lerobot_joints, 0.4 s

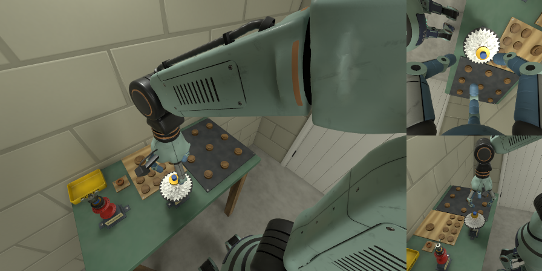R joints -17 -13 121 -3 63 24, 294 86 246, 1 1 -100, 99 -10 1, 69, tips 0 -42 145, 38 22 145, -37 21 145. Torso joints 262. Base. Camera 39 163 645, 57 -40 -71, -58 -82 0
{"j1.pos": -16.9, "j2.pos": -13.3, "j3.pos": 121.1, "j4.pos": -2.6, "j5.pos": 63.5, "j6.pos": 23.6, "grip.pos": 49, "thumb_x.pos": 0.0, "thumb_y.pos": -41.9, "thumb_z.pos": 145.0, "index_x.pos": 37.6, "index_y.pos": 21.6, "index_z.pos": 145.2, "middle_x.pos": -37.4, "middle_y.pos": 21.2, "middle_z.pos": 145.3, "t1.pos": 262.4, "forward.pos": 0.0, "left.pos": 0.0, "turn_left.pos": 0.0}

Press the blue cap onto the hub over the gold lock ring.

{"j1.pos": -17.6, "j2.pos": -15.7, "j3.pos": 120.5, "j4.pos": -2.6, "j5.pos": 66.8, "j6.pos": 24.2, "grip.pos": 49, "thumb_x.pos": 0.0, "thumb_y.pos": -42.0, "thumb_z.pos": 144.9, "index_x.pos": 38.1, "index_y.pos": 22.0, "index_z.pos": 145.0, "middle_x.pos": -37.7, "middle_y.pos": 21.3, "middle_z.pos": 145.0, "t1.pos": 262.4, "forward.pos": 0.0, "left.pos": 0.0, "turn_left.pos": 0.0}
